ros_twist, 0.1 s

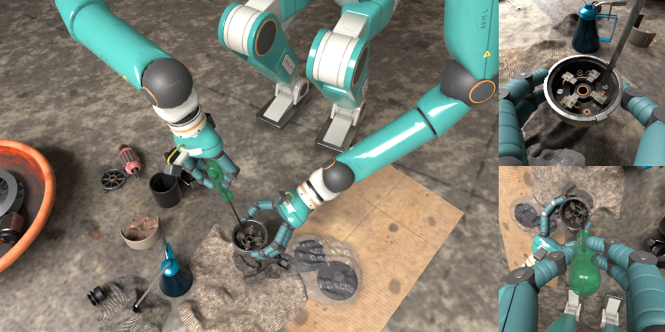R 504 24 267, -9 20 -97, 9 -97 -21, 13, tips 0 -15 145, 12 13 145, -12 18 146. L 494 84 82, 72 -49 -49, -57 -82 -1, 72, tips 0 46 145, 12 -43 146, -12 -43 146. Camera 828 325 846, -51 -36 -78, -54 84 -4

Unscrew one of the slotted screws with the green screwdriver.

right_twist: {linear: {x: -0.004, y: -0.002, z: -0.006}, angular: {x: 0.00, y: 0.00, z: 0.00}}
right_gripper: {position: 0.000}
right_thumb: {thumb_x: 0.000, thumb_y: 0.000, thumb_z: 0.000}
right_index: {index_x: 0.000, index_y: 0.000, index_z: 0.000}
right_middle: {middle_x: 0.000, middle_y: 0.000, middle_z: 0.000}
left_twist: {linear: {x: 0.000, y: 0.000, z: 0.000}, angular: {x: 0.00, y: 0.00, z: 0.00}}
left_gripper: {position: 0.058}
left_thumb: {thumb_x: 0.000, thumb_y: 0.000, thumb_z: 0.000}
left_index: {index_x: 0.000, index_y: 0.000, index_z: 0.000}
left_middle: {middle_x: 0.000, middle_y: 0.000, middle_z: 0.000}
